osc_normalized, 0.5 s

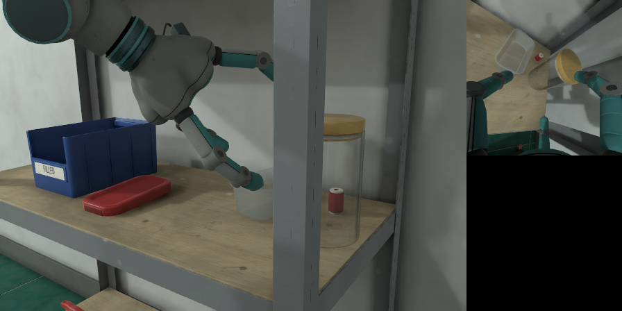R 643 86 161, 68 -39 -63, -28 -92 27, 135, tips 0 -79 180, 66 38 180, -66 38 180. Camera 184 -218 265, 79 57 -23, 58 -81 -2

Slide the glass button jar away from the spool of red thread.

[0.269, -0.227, -0.023, -0.163, 0.124, 0.074, -0.58, 0.000, -0.082, -0.006, 0.108, 0.065, -0.012, -0.108, 0.065, -0.012]
